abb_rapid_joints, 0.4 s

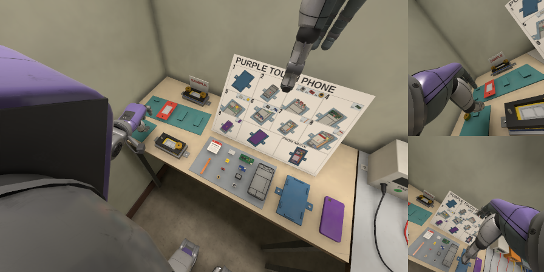R joints 126 19 -78 121 -98 103 -80, 354 32 458, 0 0 -100, 100 0 0, 96, tips 15 -12 123, 21 106 124, 4 106 125, -13 107 122. L joints -21 17 25 122 11 -31 18, 338 413 101, 43 16 -89, -84 -30 -46, 23, tips 15 -21 124, 15 -74 125, 6 -43 74, -10 -40 66. Torso joints 516. Base. Head 30 56. Camera 91 35 599, 48 28 -83, 50 -87 0
T_ROB_R: MoveAbsJ [126.0,18.6,-77.8,120.7,-97.6,103.3,-80.3], vmax, fine, tool0;
T_ROB_R: g_MoveTo 96.0;
T_ROB_R: Set_thumb [14.9,-12.1,123.1];
T_ROB_R: Set_index [21.1,105.7,124.2];
T_ROB_R: Set_middle [3.9,106.3,125.3];
T_ROB_R: Set_ring [-12.6,106.7,121.6];
T_ROB_L: MoveAbsJ [-21.4,17.4,25.0,121.7,11.5,-30.9,17.8], vmax, fine, tool0;
T_ROB_L: g_MoveTo 22.7;
T_ROB_L: Set_thumb [14.6,-20.7,124.4];
T_ROB_L: Set_index [15.3,-73.6,125.3];
T_ROB_L: Set_middle [6.1,-43.2,74.1];
T_ROB_L: Set_ring [-9.9,-40.4,66.0];
Set_torso [516.1];
Set_base [0.0,0.0,0.0];
Set_head [29.9,56.2];

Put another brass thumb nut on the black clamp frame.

T_ROB_R: MoveAbsJ [125.9,18.7,-77.9,120.7,-97.7,103.2,-80.3], vmax, fine, tool0;
T_ROB_L: MoveAbsJ [-0.9,14.2,28.9,110.5,-4.5,-60.2,31.4], vmax, fine, tool0;
T_ROB_L: g_MoveTo 22.6;
T_ROB_L: Set_thumb [14.7,-20.5,124.4];
T_ROB_L: Set_index [15.2,-73.6,125.2];
T_ROB_L: Set_ring [-9.9,-40.4,65.5];
Set_head [29.9,56.1];
